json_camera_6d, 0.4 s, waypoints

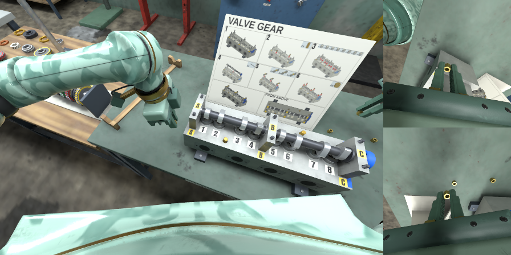R 557 -52 499, -20 47 86, -4 87 -49, 12. L -52 -18 438, 21 48 85, 5 -88 48, 12. Base. Head -3 61. Camera 519, 0 -49 -87
{"right": {"position": [0.557, -0.052, 0.499], "rotation": [0.979, 0.128, 0.158, -0.036, 0.873, -0.487], "gripper": 0.012}, "left": {"position": [-0.052, -0.018, 0.438], "rotation": [-0.978, 0.059, 0.202, 0.046, -0.877, 0.479], "gripper": 0.012}, "base": [0.000, 0.000, 0.000], "head": [-0.060, 1.063]}

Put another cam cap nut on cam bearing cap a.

{"right": {"position": [0.532, -0.016, 0.412], "rotation": [0.964, 0.243, 0.104, -0.165, 0.860, -0.483], "gripper": 0.000}, "left": {"position": [-0.007, -0.084, 0.395], "rotation": [-0.956, -0.086, 0.281, 0.215, -0.856, 0.470], "gripper": 0.000}, "base": [0.000, 0.000, 0.000], "head": [-0.060, 1.063]}
